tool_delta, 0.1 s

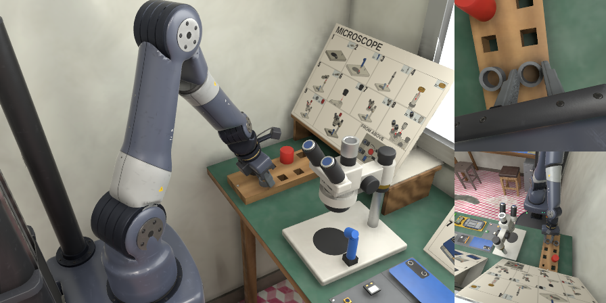R 64 725 899, 34 91 23, 56 0 -83, 36. Base. Camera 766, -3 57 82, 100 6 0

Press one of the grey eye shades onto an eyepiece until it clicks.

R500499501500500500464 B500500500
